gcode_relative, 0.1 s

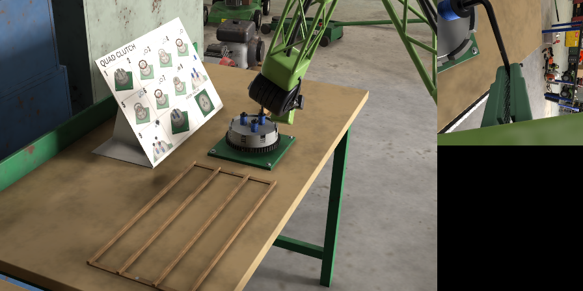R 869 -83 121, 54 -65 -53, 36 -39 85, 4. Base. Camera -248 809 765, 76 -45 -47, -51 -86 1

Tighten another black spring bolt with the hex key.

G91 G1 X-0.7 Y0.6 Z0.0 A0.0 B0.0 C-1.5 S0.0
